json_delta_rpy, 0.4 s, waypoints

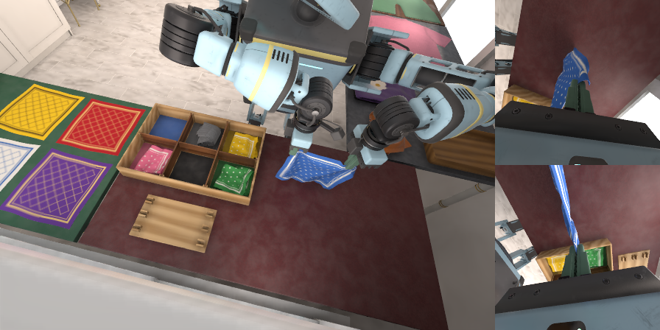R 372 59 247, -2 1 -100, 100 0 -2, 2. L 372 234 243, -1 -1 -100, 96 27 -1, 2. Base. Camera 788 -37 793, -51 -4 -86, -22 97 9

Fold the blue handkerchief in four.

{"right": {"position": {"x": 42.1, "y": 0.0, "z": -48.0}, "rotation": {"roll": 0.2, "pitch": 2.1, "yaw": -0.1}, "grip": 0.00}, "left": {"position": {"x": 41.0, "y": 1.6, "z": -49.0}, "rotation": {"roll": -0.2, "pitch": 1.9, "yaw": 0.1}}, "base": {"forward": 0.0, "left": -0.1, "turn_left": 0.0}}
